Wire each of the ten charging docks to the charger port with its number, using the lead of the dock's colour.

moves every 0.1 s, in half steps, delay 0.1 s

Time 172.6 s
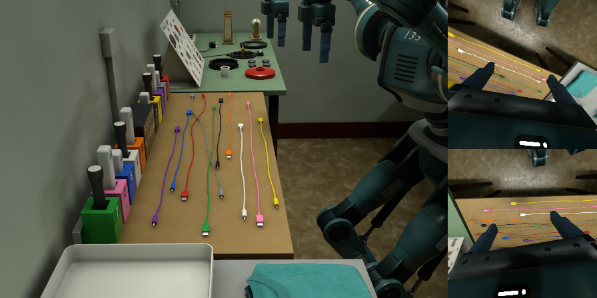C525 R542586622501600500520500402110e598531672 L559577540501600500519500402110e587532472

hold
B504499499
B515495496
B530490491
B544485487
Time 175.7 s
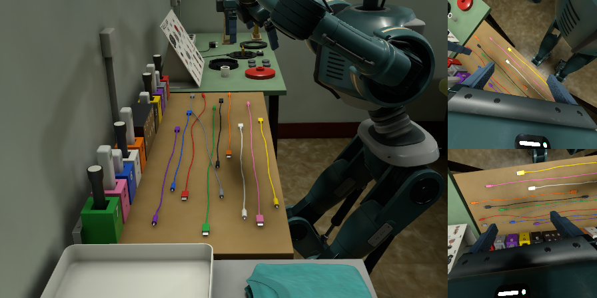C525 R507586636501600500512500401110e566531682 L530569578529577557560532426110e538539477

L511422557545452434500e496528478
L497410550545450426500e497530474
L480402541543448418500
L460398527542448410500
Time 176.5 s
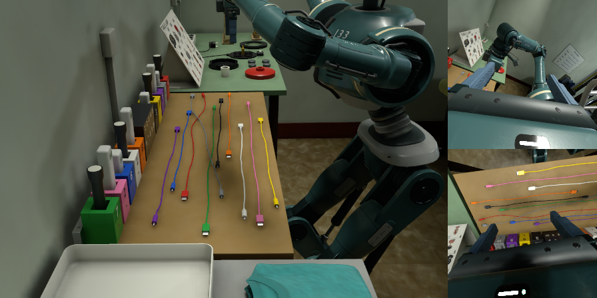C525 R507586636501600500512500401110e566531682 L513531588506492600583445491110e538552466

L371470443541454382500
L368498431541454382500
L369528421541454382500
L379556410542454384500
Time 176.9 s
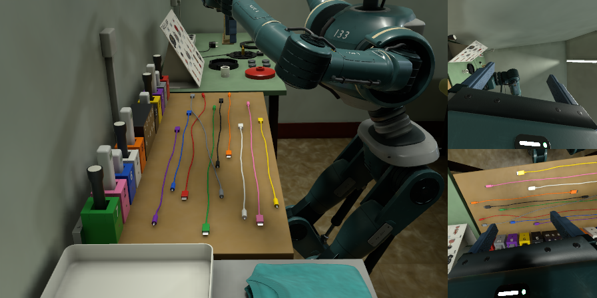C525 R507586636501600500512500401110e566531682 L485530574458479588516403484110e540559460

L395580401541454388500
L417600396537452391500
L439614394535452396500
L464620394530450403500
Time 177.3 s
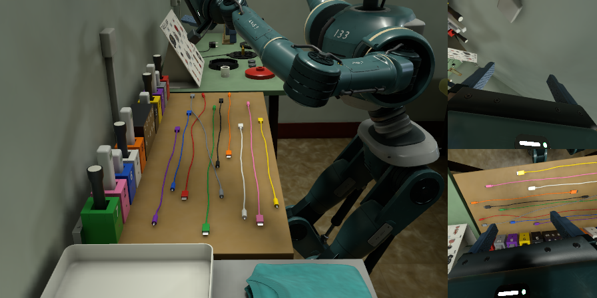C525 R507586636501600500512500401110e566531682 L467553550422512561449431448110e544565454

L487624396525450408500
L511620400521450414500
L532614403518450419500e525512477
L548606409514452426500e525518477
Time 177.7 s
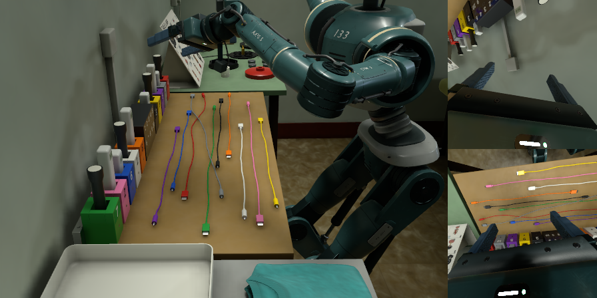C525 R507586636501600500512500401110e566531682 L470578529424553537445477420110e550568448

L560596414509454431500
L570584420504456437500
L576572428501458442500
L578560434498462447500e519506487
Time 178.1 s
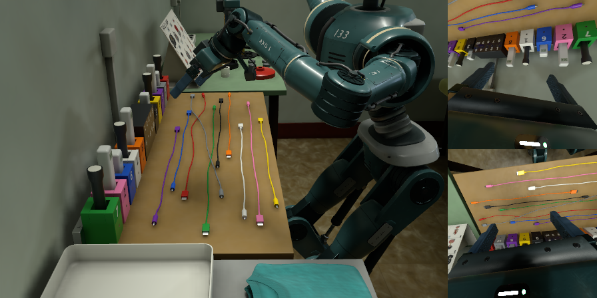C525 R507586636501600500512500401110e566531682 L486595513446582518468500405110e556570444

L577550440497466451500e519508487
L573540448495470458500e516508490
L569530455494474462500e516504490
L560522461494478469500e513506493
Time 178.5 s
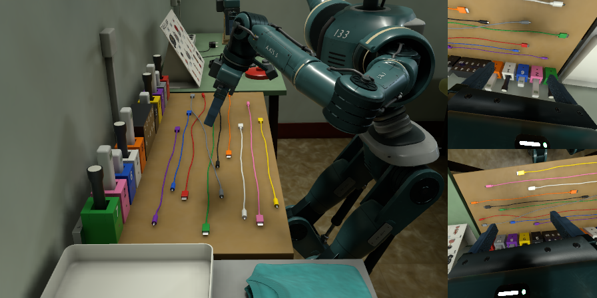C525 R507586636501600500512500401110e566531682 L501603502470595507490504401110e560572441

L553516467493482473500
L543512474494486479500
L532506481496488485500
L523504486497492488500
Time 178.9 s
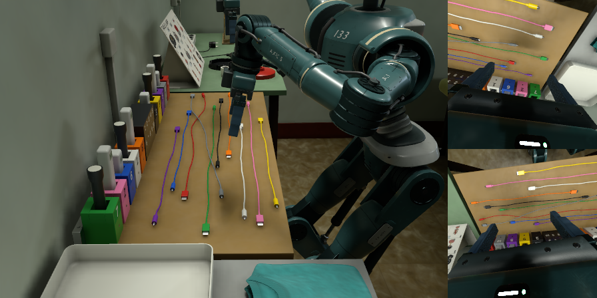C525 R507586636501600500512500401110e566531682 L509605497483599501500501400110e562572440

L513502493
hold
L500500500
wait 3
R499500498498502501500
R498502494494506502500 L500500500499500498500
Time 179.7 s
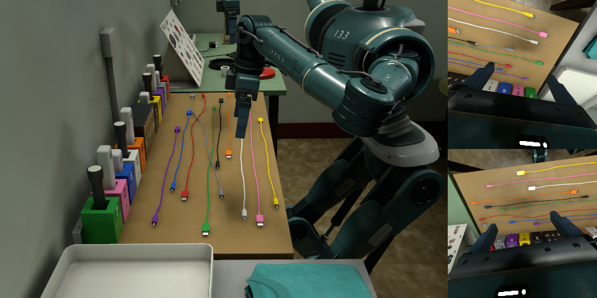C525 R507586636501600500512500401110e566531682 L511605496485599500501501400110e563572439

R499504490490510501500e507500504
R500504484484514502500e512502505
R498504478478520504500e515506510
R496502470470526504500e518512514
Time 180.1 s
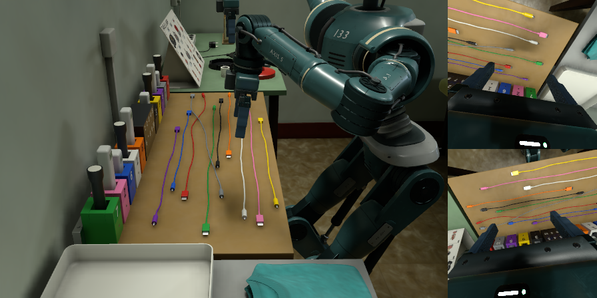C525 R507587632499599489501489401110e569532683 L511605496486599500501500400110e562572439

R493500467466532503500e520512513
R490496461459538502500e523516515
R486490456454542500500e525518518
R482484455448548497500e526522520
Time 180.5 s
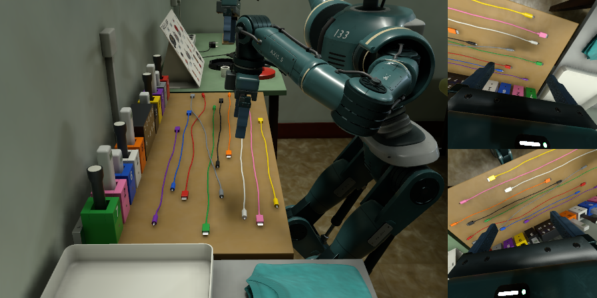C525 R505586624491592463475462411110e573535686 L511605496486599500501500400110e562572439

R478474454443552494500e526526520
R472466458436556492500e528532521
R465456462430560485500e526534522
R459448471425564481500e524538521
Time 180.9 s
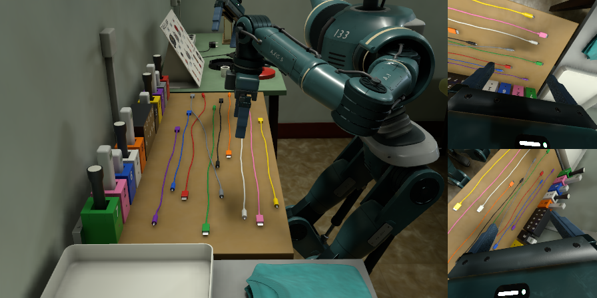C525 R500581616476573436447435446110e579541690 L511605496486599500501500400110e562572439

R454444481419564476500e522540521
R449442495414564471500
R443444513410564464500
R441452528406564459500
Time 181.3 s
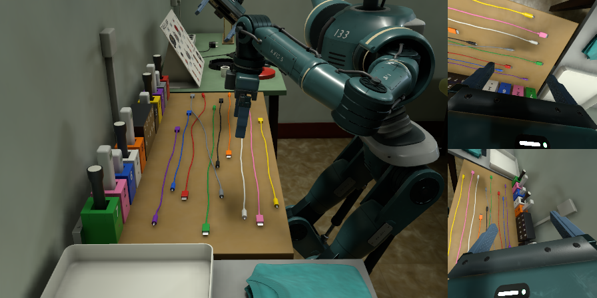C525 R488568614448530420423443529110e583550695 L511605496486599500501500400110e562572439

R440464541405562453500
R442480553402560449500
R444502560401558446500
R448528563402556443500
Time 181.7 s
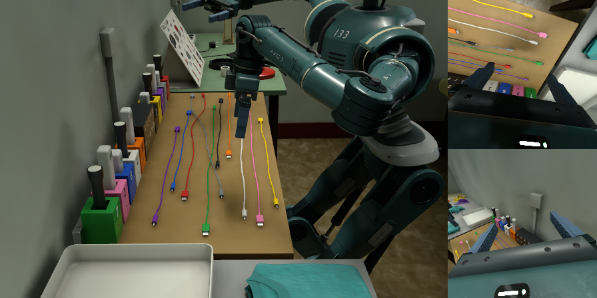C525 R478563622424505436436501577110e583560697 L511605496486599500501500400110e562572439

R456552561406554440500
R469574554409552437500
R483594544415552436500
R497610534421552436500e473532501
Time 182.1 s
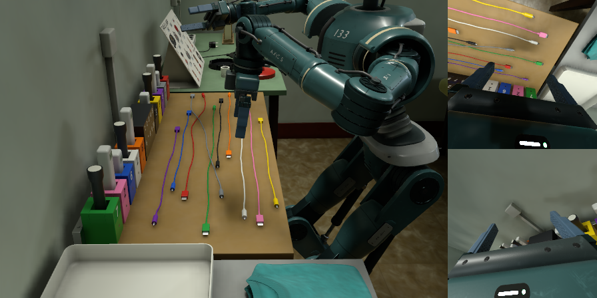C525 R469578635406514470492578561110e580569699 L511605496486599500501500400110e562572439

R511620524425554435500e467536500
R520618520429556434500e462532498
R525612516428560432500
R523596515429564436500
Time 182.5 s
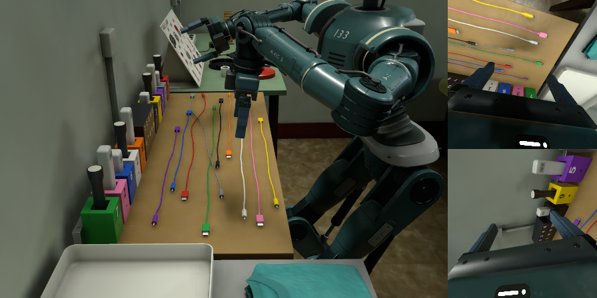C525 R473602639413549492548587505110e573575698 L511605496486599500501500400110e562572439

R520574511435564443500
R519554508441562449500
R521540501448560454500
R521530494455558456500
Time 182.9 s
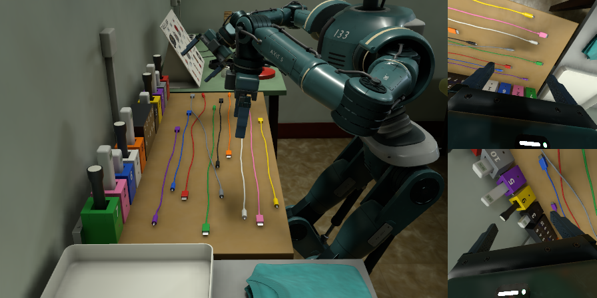C525 R477614641433574499565558451110e563580696 L511605496486599500501500400110e562572439

R522522490460554459500e462494489
R524514488468548463500
R526508487475542467500
R527508485479536468500e475482492 Le501500502
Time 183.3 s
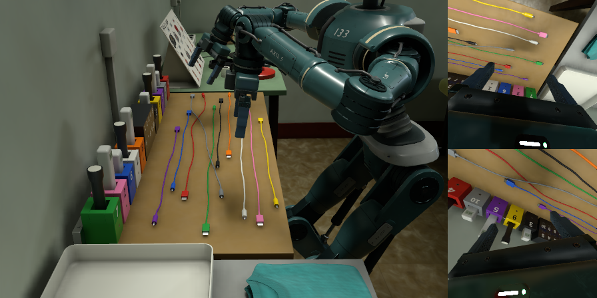C525 R482618639457590498551523417110e556580693 L511605496486599500501500400110e563571439

R524500488483532474500e480476493
R520494489488528476500e482486494
R518498489491522480500e484496494
R513498493494516485500
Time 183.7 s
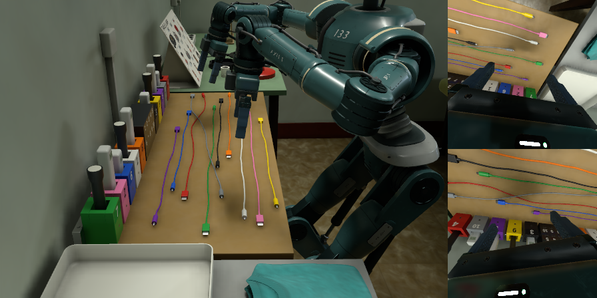C525 R487618636474596496533505406110e552577692 L511605496486599500501500400110e563572439

R509498496496512491500
R505498497497506495500
hold
hold
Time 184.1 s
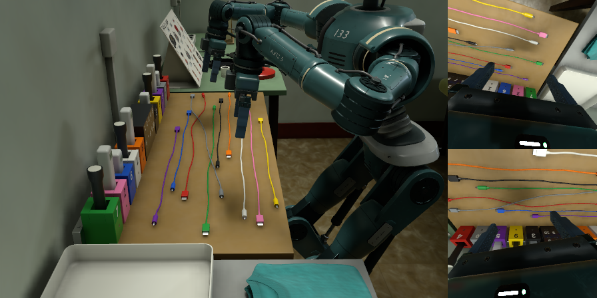C525 R488618635480598494527500404110e551577691 L511605496486599500501500400110e562572439

hold
R493506520500508500460 L498510478499500502500
R486514541501518502460 L495522456
R483518552501528502460 L491532436501502504500
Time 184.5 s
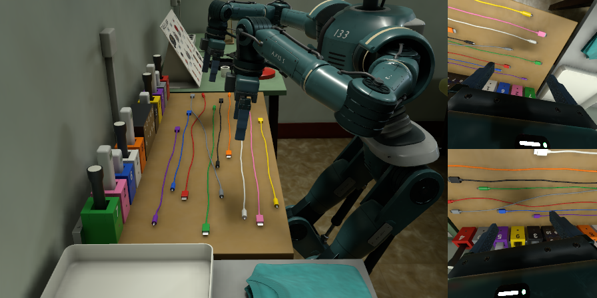C525 R487620641479598496518500402093e553577692 L510608491485599500501500400110e566573438

R481520553501534502460 L491538426502504506500
R481520553499538502460 L491538426500504506500
R483520554499538504464 L493532434500504506500
R483520554501538504500 L493524448499504504500
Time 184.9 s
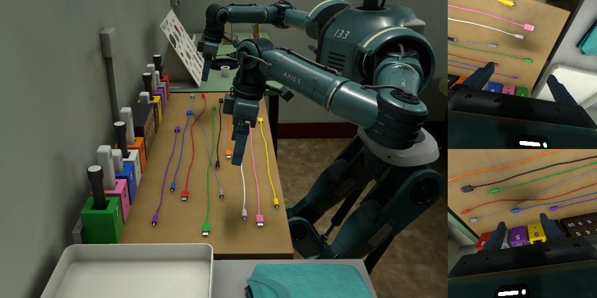C525 R483623650477597501495499400062e556578693 L508615477481598501498500400110e578576433

R483518554501538504500 L496518462499502504500
R483520552501538504500 L497510480
R483520552501538504500 L500504494500500500500
R483520552501538502500
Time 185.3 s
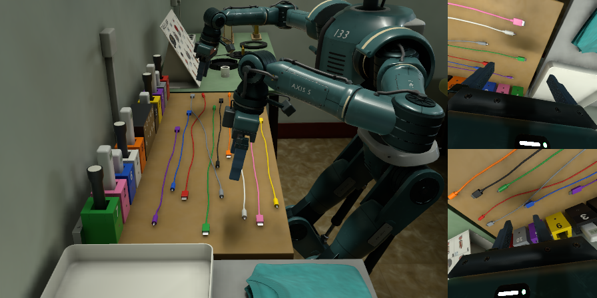C525 R479628663476597509464500407044e558578694 L508618472479598501497500400110e582577432

R485520552501538502500
R485520552503538503500
R485520552503538503500
R483520552503538503500
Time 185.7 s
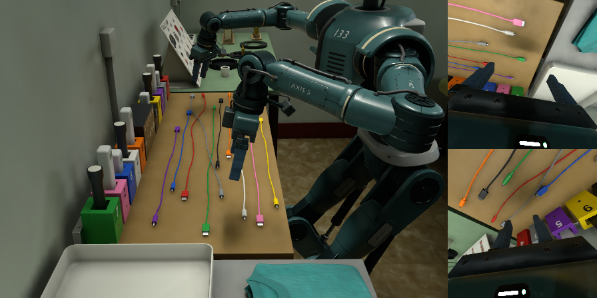C525 R476632673477596516442500419044e557579694 L508618472479598501497500400110e582577432

R483520552501538504500
R485520552501538502500
R487520551502538501500
R486520549502538501500e481500492
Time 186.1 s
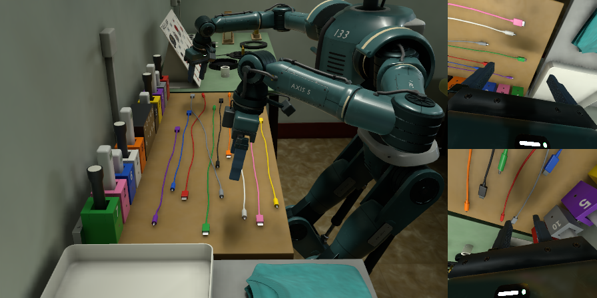C525 R473637685482595524419500441044e555581693 L508617472479598501497500400110e582577432

R484520550502538501500
R484520550503538503500
R486524549504538501500
R486522549504538501500
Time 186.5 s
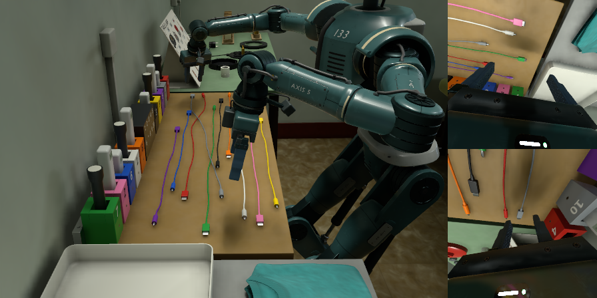C525 R469641696489595530406500465044e550582690 L508617472479598501497500400110e582577432

R486522549502538501500
R487522545502530501500
R489520538502522501500
R494512522
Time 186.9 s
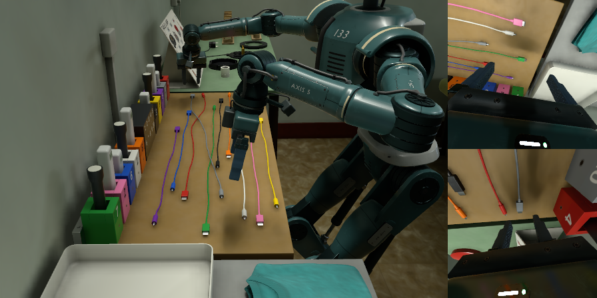C525 R467646704495594533401500484044e544584687 L508618472479598501497500400110e582577432

R498504507500504500500
hold
hold
R502518493500506500482
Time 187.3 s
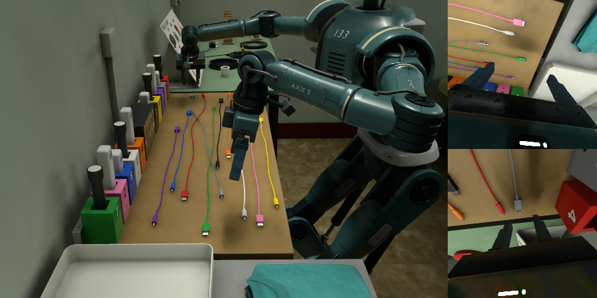C525 R467646705495594534401500486044e544584686 L508618472479598501497500400110e582577432

R505536488500512500500
R507550486500516500500
R506550490500514500500
R504542493500508500500
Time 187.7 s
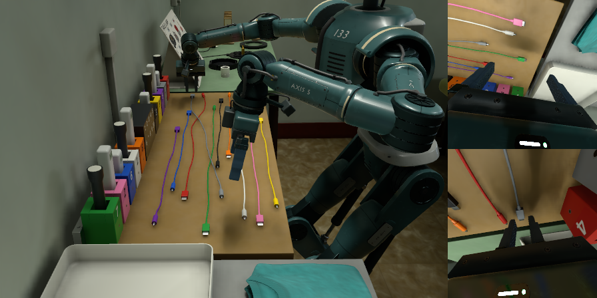C525 R468656702499594534400500496026e542588685 L508617472479598501497500400110e582577432

R501530496
R500516500
hold
hold
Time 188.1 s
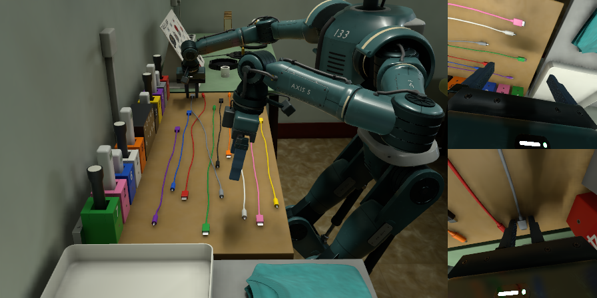C525 R468659702499594534400500497026e542589684 L508618472479598501497500400110e582577432

R500506500
R500508500
hold
hold
R500508500500500500474
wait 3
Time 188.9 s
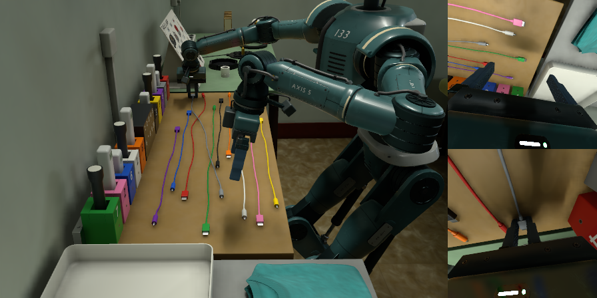C525 R469659702500594534400500497016e542589684 L508618472479598501497500400110e582577432

hold
R496508501 L498500501
R496494501e499488502
R496472499
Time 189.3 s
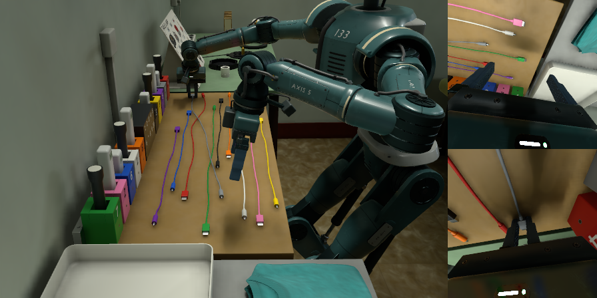C525 R468659702499594534400500497016e541588684 L508618472479598501497500400110e582577432

R499438498500496500500
R502410493500490500500
R502396485500480500500
R504394476500472500500
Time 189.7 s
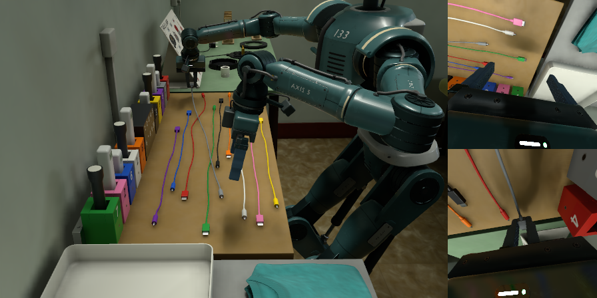C525 R468642700496594534401500489016e545583687 L508617472479598501497500400110e582577432

R507398463500468500500
R510406452500466500500
R512418435499466498500
R510432419499466498500
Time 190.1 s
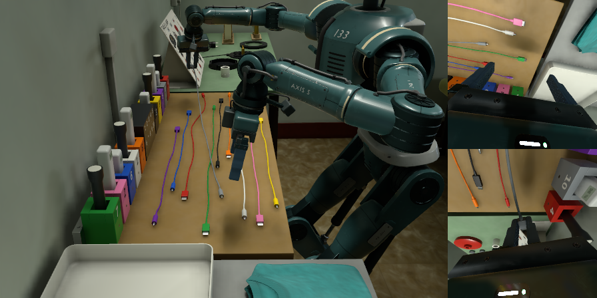C525 R470620688487594531407500463016e549578690 L508617472479598501497500400110e582577432

R506450405502466499500
R504466398500466500500e486488493
R503476394500466500500e477490490
R502484392500466500500e471494485
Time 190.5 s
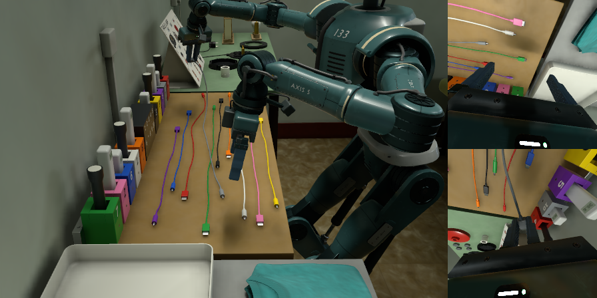C525 R471613666479594528419500441016e547576689 L508618472479598501497500400110e582576432

R500492388499466498500e465500478
R498496389499466498500e458500474
R496502389500466500500e457500470
R496508389500466500500e456502466
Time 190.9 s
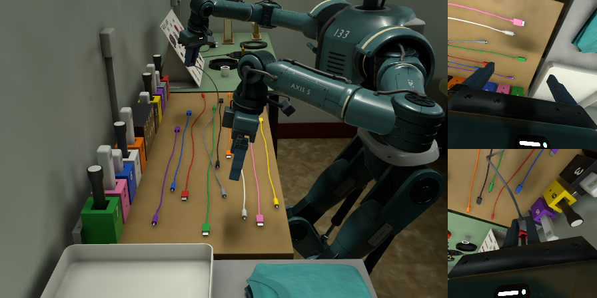C525 R471612646474594523434501425016e539576683 L508618472479598501497500400110e582577432

R492514390498466501500e453502463
R488522391498466501500e454504458
R485532396500466500500
R480544402500466500500
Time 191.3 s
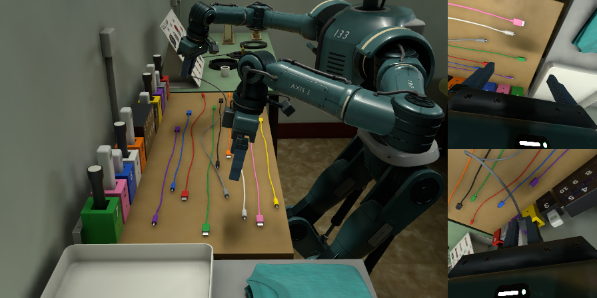C525 R469617623470594516455500411016e529577674 L508618472479598501497500400110e582577432

R475558412500466500500
R470572425500466500500
R465582437498466501500
R461588448498466501500
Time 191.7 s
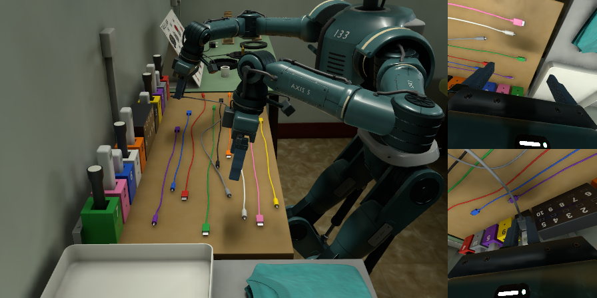C525 R462634605467594506482500402016e522583665 L508617472479598501497500400110e582577432

R463586460501468502500
R466580474501472502500e492528479
R472568487501480502500
R478552495
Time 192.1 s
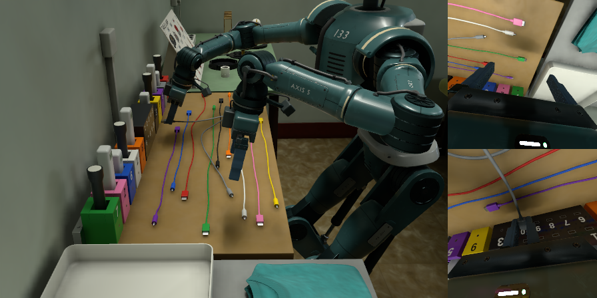C525 R456648600466594501499500400016e519590659 L508617472479598501497500400110e582577432

R487532497
R494512500
hold
hold
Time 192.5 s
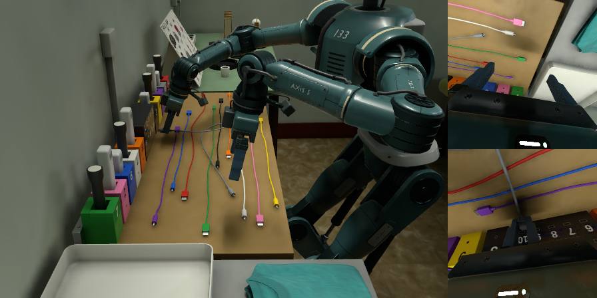C525 R454652599465594501499500400016e519592658 L508618472479598501497500400110e582577432

hold
hold
hold
hold
